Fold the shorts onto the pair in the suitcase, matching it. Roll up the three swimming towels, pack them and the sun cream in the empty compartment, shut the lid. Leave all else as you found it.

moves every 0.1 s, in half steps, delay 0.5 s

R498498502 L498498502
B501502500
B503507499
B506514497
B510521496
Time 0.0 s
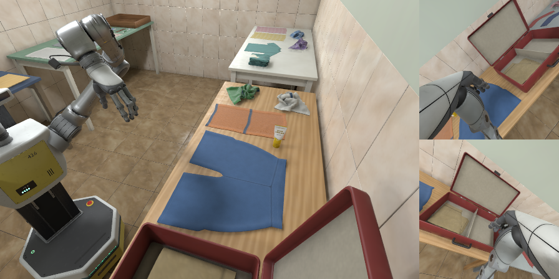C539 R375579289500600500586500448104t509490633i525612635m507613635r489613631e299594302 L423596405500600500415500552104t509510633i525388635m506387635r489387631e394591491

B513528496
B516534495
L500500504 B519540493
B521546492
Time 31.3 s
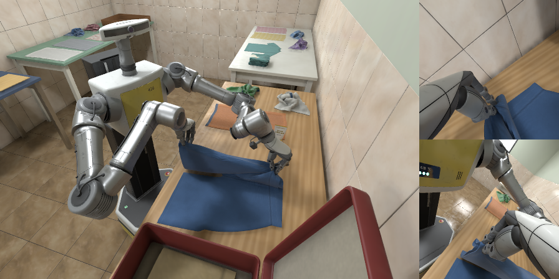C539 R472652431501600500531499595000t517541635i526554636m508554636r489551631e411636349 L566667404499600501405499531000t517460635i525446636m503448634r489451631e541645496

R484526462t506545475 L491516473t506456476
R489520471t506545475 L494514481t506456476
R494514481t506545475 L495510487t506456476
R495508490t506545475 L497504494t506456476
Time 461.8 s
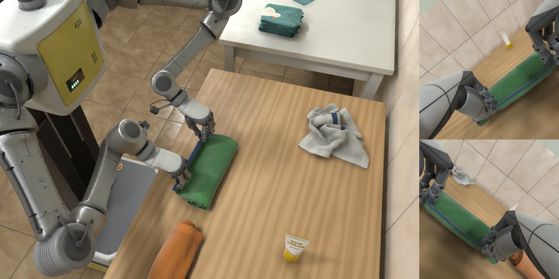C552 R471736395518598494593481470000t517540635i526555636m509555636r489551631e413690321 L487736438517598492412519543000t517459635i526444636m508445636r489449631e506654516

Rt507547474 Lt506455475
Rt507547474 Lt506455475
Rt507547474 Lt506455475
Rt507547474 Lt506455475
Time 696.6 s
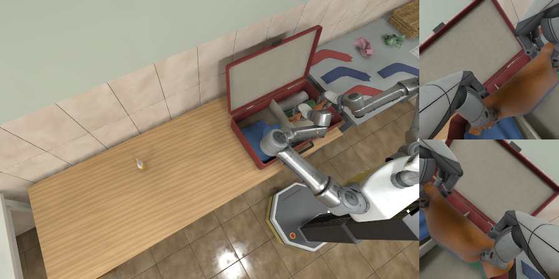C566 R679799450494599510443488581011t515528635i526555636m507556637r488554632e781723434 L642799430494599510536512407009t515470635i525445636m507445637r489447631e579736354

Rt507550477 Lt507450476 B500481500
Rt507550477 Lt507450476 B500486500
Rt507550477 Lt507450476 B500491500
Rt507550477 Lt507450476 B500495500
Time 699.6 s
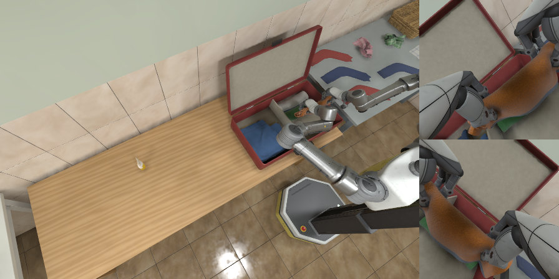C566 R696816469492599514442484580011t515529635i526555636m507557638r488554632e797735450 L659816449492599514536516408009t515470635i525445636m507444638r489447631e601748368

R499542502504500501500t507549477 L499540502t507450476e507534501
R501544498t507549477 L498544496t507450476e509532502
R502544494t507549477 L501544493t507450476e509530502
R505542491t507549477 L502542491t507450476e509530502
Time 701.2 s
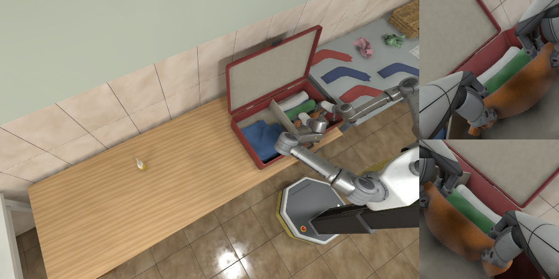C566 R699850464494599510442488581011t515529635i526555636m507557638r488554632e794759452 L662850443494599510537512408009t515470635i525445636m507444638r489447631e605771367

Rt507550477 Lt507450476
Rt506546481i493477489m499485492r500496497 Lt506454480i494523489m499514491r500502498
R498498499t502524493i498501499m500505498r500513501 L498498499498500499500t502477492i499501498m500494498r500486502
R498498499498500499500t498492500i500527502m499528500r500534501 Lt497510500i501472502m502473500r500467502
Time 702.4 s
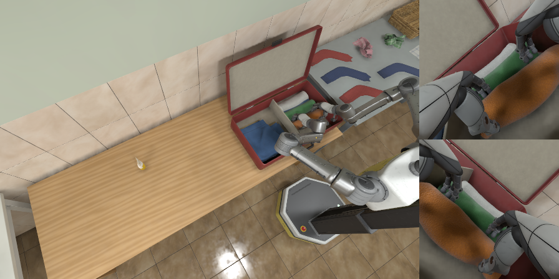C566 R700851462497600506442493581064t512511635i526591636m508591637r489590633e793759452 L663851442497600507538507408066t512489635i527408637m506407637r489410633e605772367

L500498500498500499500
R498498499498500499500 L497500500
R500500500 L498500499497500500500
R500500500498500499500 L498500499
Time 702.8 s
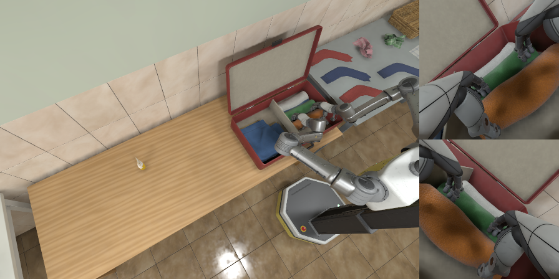C566 R699852463497600504442495581074t511505634i525596635m507596635r489597632e793759452 L663852442498600505538505407074t511494634i524404635m507404635r489404631e605772367

R498498499 L500498500498500499500
R497498500498500499500 L500498500
R497500500497500497500 L498500499498500499500
L498500499
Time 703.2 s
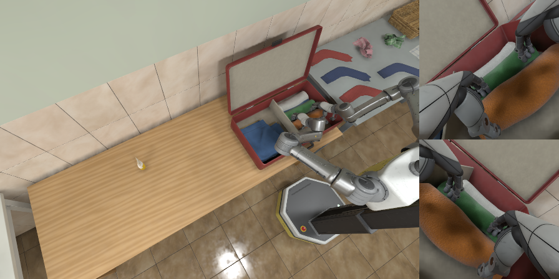C566 R699852463498600503442496581074t511506634i525596635m507596635r489597632e792758452 L663852443499600503538504407074t511494634i524404635m507404635r489404631e605771367

L497500500498500499500
R500500500498500499500
L498498499498500499500
L498498499
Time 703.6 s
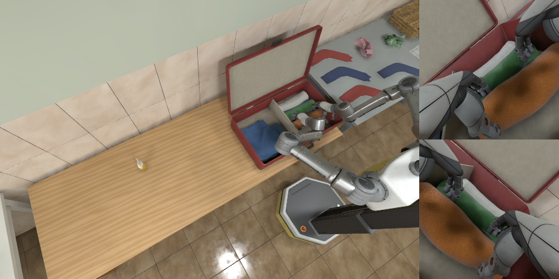C566 R699852463499600502442497581074t511506634i525596635m507596635r489597632e792758452 L663852443499600502538502407074t511494634i524404635m507404635r489404631e605771368

hold
hold
hold
R500494497 L500496497
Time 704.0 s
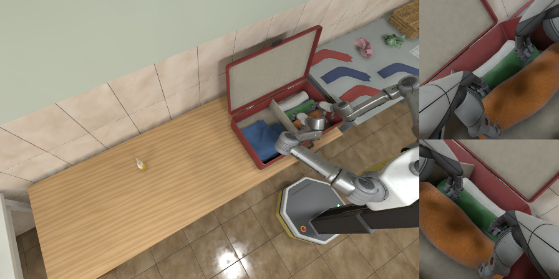C566 R699853464500600500441500581074t511506634i525596635m507596635r489597632e791757452 L662852443500600501538500407074t511494634i524404635m507404635r489404631e605771368

R500486497 L500486497
R500474497 L501474496e497482503
R501464496 L501466496e498472506
R501454496 L501456496
R501444496e503456503 L501444496
R501438493e503450500 L502438494
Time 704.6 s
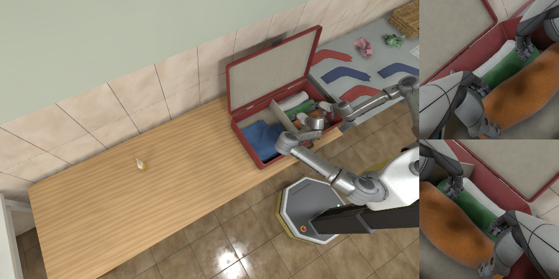C566 R699852464500600500441500581074t511506634i525596635m507596635r489597632e791757452 L662852443500600500538500407074t511494634i524404635m507404635r489404631e605771368

R501436493e508448499 L502436494
R501436496 L500436494
R503438497 L500436494
R501436496 L501436496e496456499
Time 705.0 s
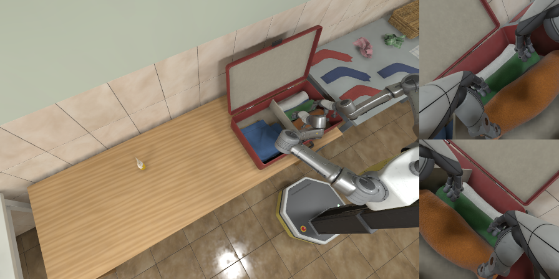C566 R699845463500600501442499581074t511506634i525596635m507596635r489597632e792752452 L662845443500600500538500407074t511494634i524404635m507404635r489404631e604765368

R500436494 L501436496e497450500
R498440496 L500440497
R501450496 L501450496
R500456497 L500458497
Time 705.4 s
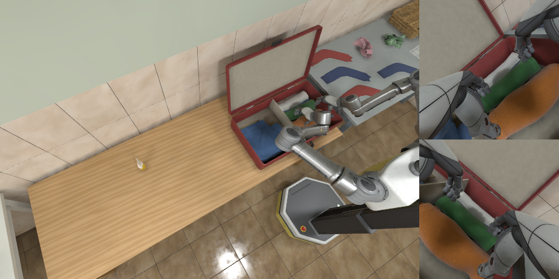C566 R700832463500600501441499581074t511506634i525596635m507596635r489597632e794741452 L663832442500600500538500407074t511494634i524404635m507404635r489404631e602756368

R500470497 L500470497
R500480497e497482497 L500480497
hold
hold
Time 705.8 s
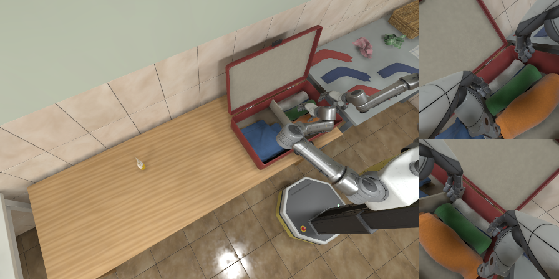C566 R700820462500600500441500581074t511506634i525596635m507596635r489597632e797732450 L663820442500600500538500407074t511494634i524404635m507404635r489404631e601746367

hold
hold
B500502500
B500505500
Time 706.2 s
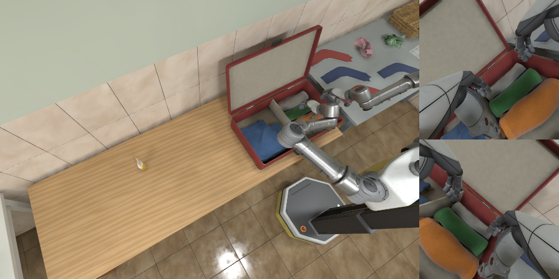C566 R700812462500600500441500581074t511506634i525596635m507596635r489597632e798727449 L663811442500600500538500407074t511494634i524404635m507404635r489404631e600742367

B501509500
B502513500
B502517500
B502521500
B502524500
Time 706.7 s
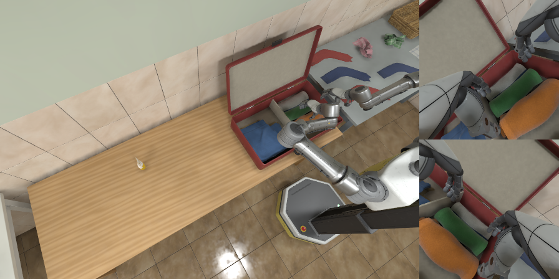C566 R700811462500600500441500581074t511506634i525596635m507596635r489597632e797726449 L663811442500600500538500407074t511494634i524404635m507404635r489404631e600742367

R500496497 B502528499
B503532499
B503535500
B503538500
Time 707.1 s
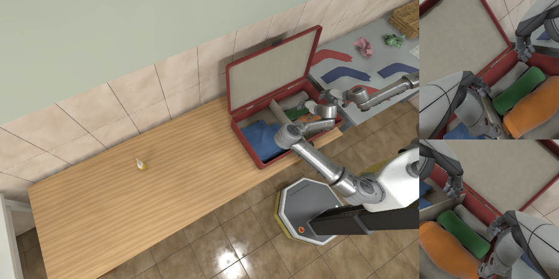C566 R695811460500600500441500581074t511506634i525596635m507596635r489597632e792726447 L658811440500600500537500407074t511494634i524404635m507404635r489404631e595742364

B504542500
B505545499
B505548499
B504551500
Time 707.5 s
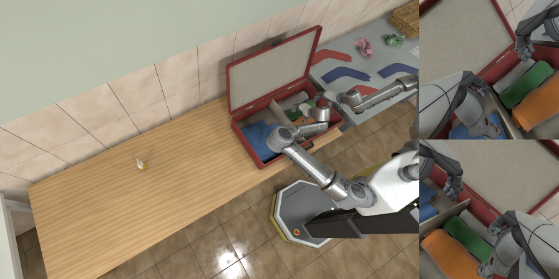C566 R684811455500600500442500581074t511506634i525596635m507596635r489597632e781726441 L647811435500600500537500407074t511494634i524404635m507404635r489404631e584742360

B505554500
B505556500
B505559499
B506562499
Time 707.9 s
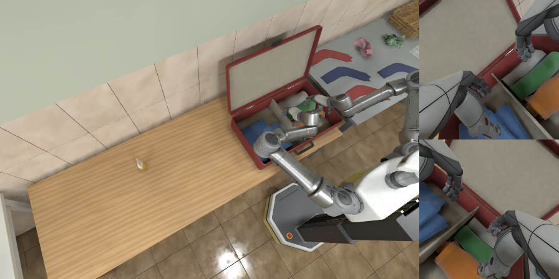C566 R667811448500600500442500581074t511506634i525596635m507596635r489597632e765726434 L630811427500600500537500407074t511494634i524404635m507404635r489404631e567742352

B506564499
B506565500
B506567500
B506568499
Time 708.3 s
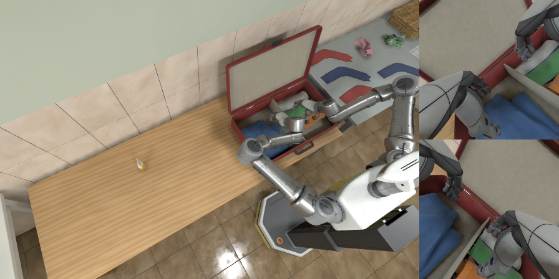C566 R646811438500600500442500581074t511506634i525596635m507596635r489597632e743726424 L609811418500600500537500407074t511494634i524404635m507404635r489404631e546742343

B507570499
B507571500
B507573500
B507574499
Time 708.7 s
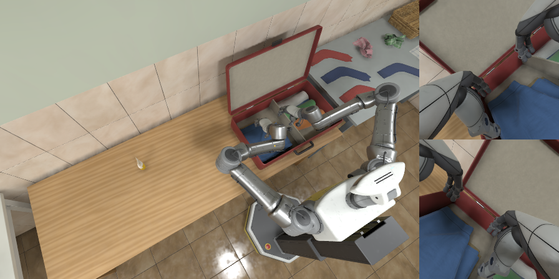C566 R623811428500600500442500581074t511506634i525596635m507596635r489597632e718726413 L586811408500600500537500407074t511494634i524404635m507404635r489404631e520742332

B507574499
B506574500
B506574500
B507574499
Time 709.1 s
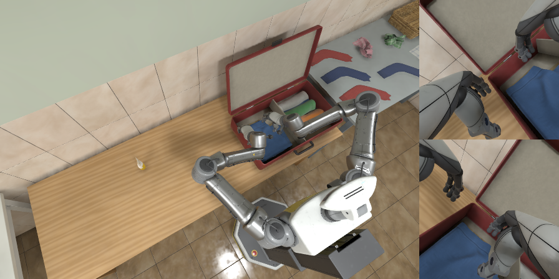C566 R592811414500600500442500582074t511506634i525596635m507596635r489597632e689726400 L555811394500600500537500407074t511494634i524404635m507404635r489404631e492742320

B507574499
B507574499
B507573499
B507572499
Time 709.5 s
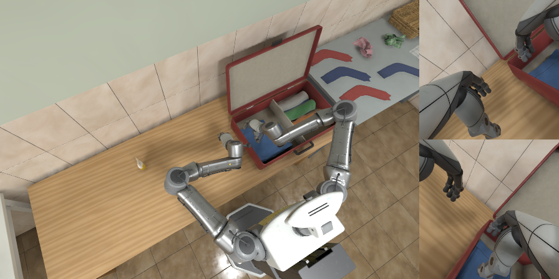C566 R562811401500600500442500582074t511506634i525596635m507596635r489597632e659726387 L525811381500600500537500407074t511494634i524404635m507404635r489404631e461742307

B507571500
B506570500
B506569499
B506567499
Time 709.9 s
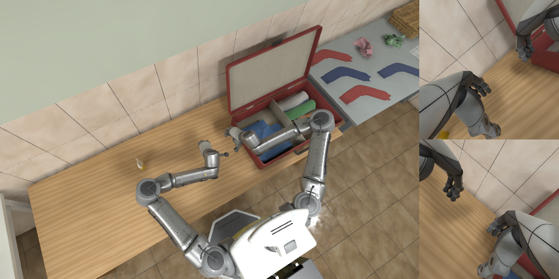C566 R532811388500600500442500582074t511506634i525596635m507596635r489597632e629726374 L495811368500600500536500407074t511494634i524404635m507404635r489404631e431742294

B506565500
B506563500
B506561499
B506559499
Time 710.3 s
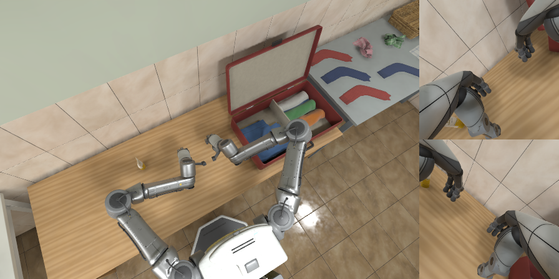C566 R506811377500600500443500582074t511506634i525596635m507596635r489597632e600726361 L469811357500600500536500407074t511494634i524404635m507404635r489404631e402742282

B505556499
B505554500
B504551500
B504548500
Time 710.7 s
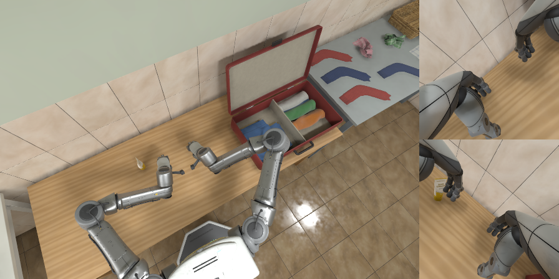C566 R476811364500600500443500582074t511506634i525596635m507596635r489597632e574726350 L439811344500600500536500407074t511494634i524404635m507404635r489404631e375742270

B504545499
B504542499
B504538500
B504535500
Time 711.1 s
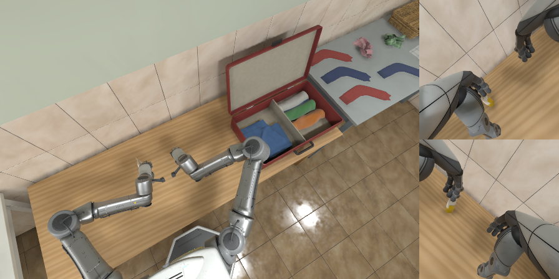C566 R453811355500600500443500582074t511506634i525596635m507596635r489597632e551726340 L416811335500600500536500407074t511494634i524404635m507404635r489404631e352742261

B503531500
B502528500
B502524500
B502521499
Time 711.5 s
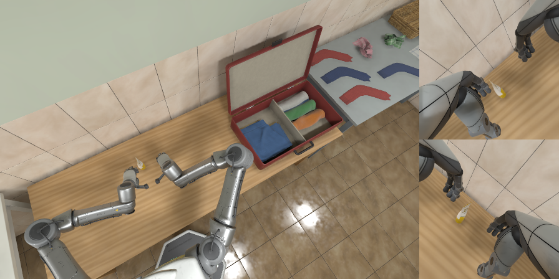C566 R435811347500600500443500582074t511506634i525596635m507596635r489597632e532726332 L397811327500600500536500407074t511494634i524404635m507404635r489404631e334742253

B502517499
B501513500
B501509500
B500505500
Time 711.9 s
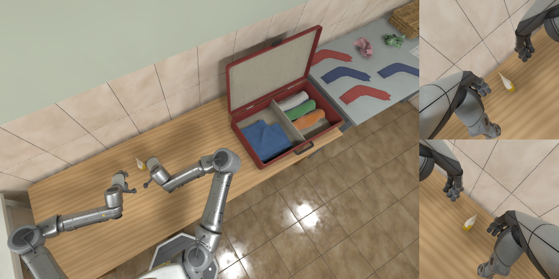C566 R423811342500600500443500582074t511506634i525596635m507596635r489597632e519726326 L385811322501600500536500407074t511494634i524404635m507404635r489404631e320742248

hold
hold
hold
hold
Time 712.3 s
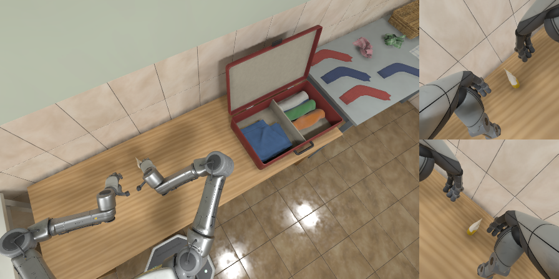C566 R414811338500600500443500582074t511506634i525596635m507596635r489597632e512726323 L377811318500600500536500407074t511494634i524404635m507404635r489404631e313742245

hold
hold
hold
hold
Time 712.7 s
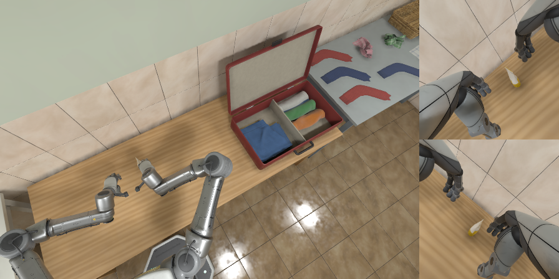C566 R413811337500600500443500582074t511506634i525596635m507596635r489597632e511726322 L376811318500600500536500407074t511494634i524404635m507404635r489404631e312742244

R503500503497500503500 L491498489
R506500508496500507500 L481498479498500499500
R509502513494502510500 L471496469
R513504519492502512500 L462496462497500500500
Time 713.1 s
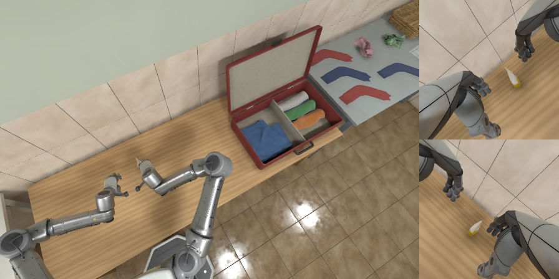C566 R413811338500600500443500582074t511506634i525596635m507596635r489597632e511726322 L376811318500600500536500407074t511494634i524404635m507404635r489404631e312742244

R515508526491502516500 L450496451496500499500
R515512529487502521500 L443494443494500498500e456484438
R514514530486502522500 L440494440494500498500e460480433
R514516530487504521500 L440494440496500499500e461484429
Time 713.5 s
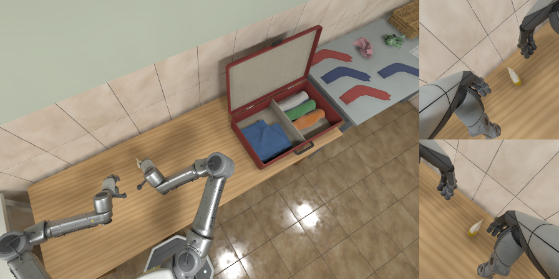C566 R414812339496600498443500582074t511506634i525596635m507596635r489597632e513727322 L373811315501600499536499407074t511494634i524404635m507404635r489404631e310742242

R511516530487504521500 L440494440496500499500e461486426
R506516529487504521500 L439494439494502498500
R503522527487502521500 L439498439494502498500
R502524525487502521500 L440498440493500499500
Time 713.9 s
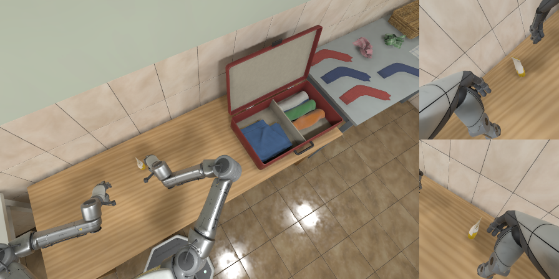C566 R417814345483598489445500583074t511506634i525596635m507596635r489597632e521731320 L362810304502600497535496407074t511494634i524404635m507404635r489404631e302740231

R499522526486504522500 L440494440
R496522526486504522500 L442494442496500499500
R493524523489504522500 L440494440494500498500
R490526523489504522500 L440494440494500498500e496474419
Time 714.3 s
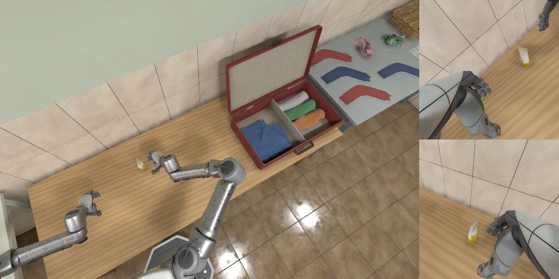C566 R418818352468593480447500585074t511506634i525596635m507596635r489597632e527736318 L349809291503600493535493406074t511494634i524404635m507404635r489404631e293736214

R488530524489504522500 L442494442494500498500
R486530522489504522500 L442494442494500498500
R483532522489504522500 L439496442494500500500
R483536522489504522500 L440496440494500500500
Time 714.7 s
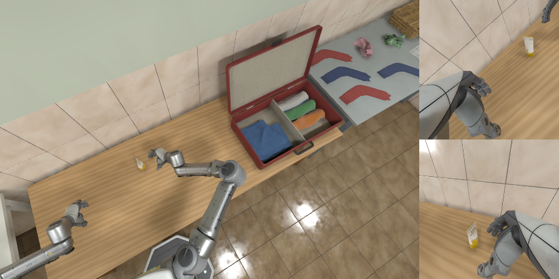C566 R417823358453584471448501586074t511506634i525596635m507596635r489597632e528744318 L336809279504599490534489407074t511494634i524404635m507404635r489404631e288733194

R479538521489504522500 L440496440494500498500
R477538520490504521500 L442494442
R480534517490504518500 L448494450496500499500
R481530513491502516500 L460496458
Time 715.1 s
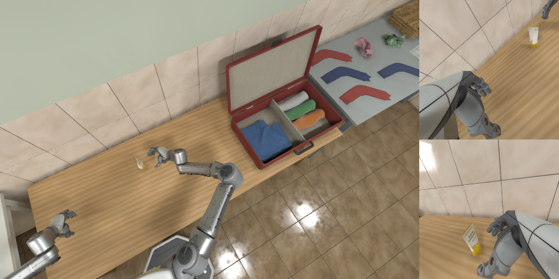C566 R413829363440572465450500587074t511506634i525596635m507596635r489597632e527756318 L323808266506599486534485407074t511494634i524404635m507404635r489404631e287728175

R484522510495502512500 L471496469497500500500
R489516506496502507500 L480498477497500500500
L491498489
L498498496
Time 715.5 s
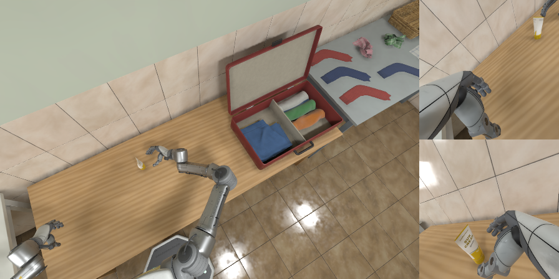C566 R408836367430560461452500588074t511506634i525596635m507596635r489597632e521769319 L311807254507598483534482408074t511494634i524404635m507404635r489404631e290725157

R501498498
hold
hold
hold
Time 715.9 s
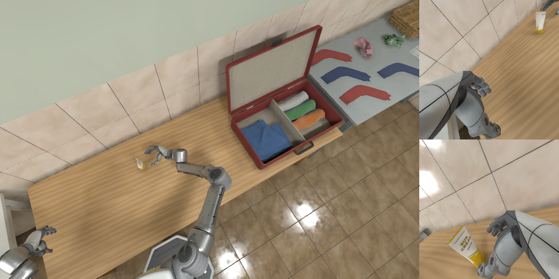C566 R404842370424550459453500588074t511506634i525596635m507596635r489597632e515776319 L304807247507598481533480408074t511494634i524404635m507404635r489404631e293723149

hold
L503498500
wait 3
R498500496t501504500i500496500m500497500r500497500
R492504493t501505500i500495500m500495500r500496500
